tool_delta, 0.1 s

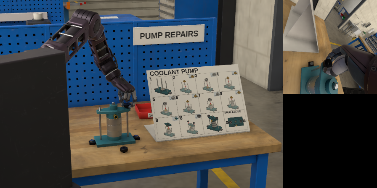R -60 558 1658, -1 100 0, 90 1 -43, 22, tips 13 22 104, 20 57 105, 5 56 105, -9 36 47, -18 35 43. Base. Camera 712, 0 30 96, 100 0 0

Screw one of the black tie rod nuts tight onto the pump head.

R500500500500500501484t503520493i498488496m500489496r500500500l500500500 B500500500
